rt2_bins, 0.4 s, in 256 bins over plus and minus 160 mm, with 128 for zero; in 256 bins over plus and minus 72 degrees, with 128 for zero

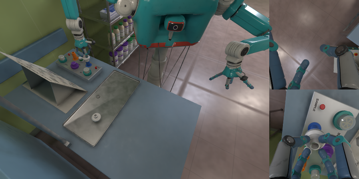R 25 -562 988, 1 0 -100, 43 -90 0, 29, tips 0 -20 123, 21 0 123, 0 22 123, -20 0 123. L 418 273 1030, 27 28 -92, 66 -75 -4, 36, tips 0 25 124, 96 0 108, 0 -24 123, -96 0 108. Base. Camera 793 -334 1578, -58 10 -81, 13 99 3

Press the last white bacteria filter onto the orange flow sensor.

0 128 129 127 128 128 128 187 128 128 128 127 128 128 128 127 128 128 128 128 128 128 128 128 128 128 182 128 128 128 128 128 128 128 128 128 128 128 128 128 128 128
